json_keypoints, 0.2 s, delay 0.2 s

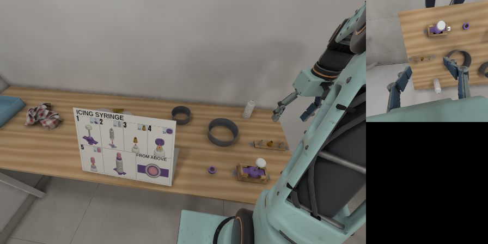R 445 -193 270, -1 0 -100, -17 99 0, 99. Base. Camera -4 146 699, 65 9 -76, 14 -99 0
{"arm": {"points": [445.6, -192.9, 390.4, 455.0, -251.3, 270.2, 434.9, -133.8, 270.6]}, "base": [0.0, 0.0, 0.000]}

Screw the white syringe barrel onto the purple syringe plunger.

{"arm": {"points": [550.6, -171.7, 354.7, 576.8, -205.4, 234.5, 523.8, -137.2, 234.9]}}
